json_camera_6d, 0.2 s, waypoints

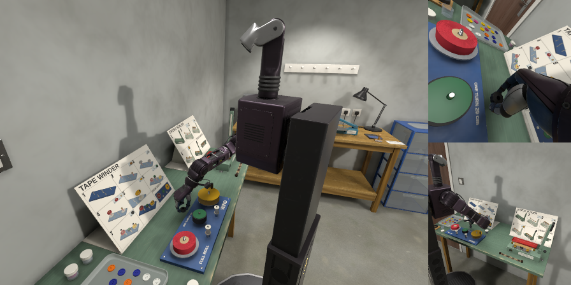R -139 299 918, -1 93 38, -83 20 -52, 11, tips 13 22 104, 12 55 105, 6 36 54, -8 34 49, -18 34 44. Base. Camera 686, 1 -93 -38
{"arm": {"position": [-0.139, 0.299, 0.918], "rotation": [0.555, 0.321, -0.767, -0.832, 0.201, -0.518], "gripper": 0.011, "thumb": [0.013, 0.022, 0.104], "index": [0.012, 0.055, 0.105], "middle": [0.006, 0.036, 0.054], "ring": [-0.008, 0.034, 0.049], "little": [-0.018, 0.034, 0.044]}, "base": [0.000, 0.000, 0.000]}

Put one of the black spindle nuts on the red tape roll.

{"arm": {"position": [-0.129, 0.307, 0.859], "rotation": [0.626, 0.300, -0.720, -0.780, 0.231, -0.582], "gripper": 0.000, "thumb": [0.014, 0.039, 0.099], "index": [0.015, 0.038, 0.099], "middle": [0.006, 0.036, 0.054], "ring": [-0.008, 0.033, 0.048], "little": [-0.018, 0.034, 0.044]}, "base": [0.000, 0.000, 0.000]}
